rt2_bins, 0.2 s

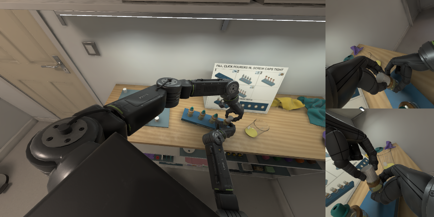R 599 -69 907, 84 28 -45, 32 -95 0, 29, tips 13 18 104, 20 59 105, 5 59 105, -9 36 47, -18 35 42. L 601 -68 962, 0 0 -100, -14 99 0, 19, tips 12 -23 104, 21 -55 105, 5 -55 105, -8 -35 48, -18 -35 43. Base. Head 36 52. Camera 115 44 1473, 49 36 -79, 59 -81 0

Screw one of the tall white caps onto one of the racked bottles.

0 128 128 128 128 128 128 211 128 128 128 128 128 128 128 128 128 128 128 128 128 128 128 128 128 128 128 128 148 236 128 145 134 130 118 131 128 121 131 128 128 128 128 128 128 128 128 128 128 128
